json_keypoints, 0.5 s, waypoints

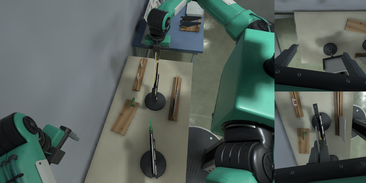R 453 -148 408, 0 0 -100, -97 -24 0, 2. L 544 424 515, 0 0 -100, 0 -100 0, 110. Base. Camera 273 397 996, 27 -46 -84, -91 -40 -8
{"right": {"points": [452.6, -148.5, 528.1, 463.7, -145.7, 408.2, 442.0, -151.0, 408.1]}, "left": {"points": [544.6, 424.0, 635.4, 544.3, 358.9, 515.5, 544.2, 488.9, 515.4]}, "base": [0.0, 0.0, 0.000]}

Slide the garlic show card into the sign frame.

{"right": {"points": [446.5, -116.4, 529.0, 464.9, -148.7, 414.5, 445.5, -153.5, 414.5]}, "left": {"points": [544.3, 424.3, 635.2, 544.0, 359.2, 515.3, 544.0, 489.2, 515.2]}}
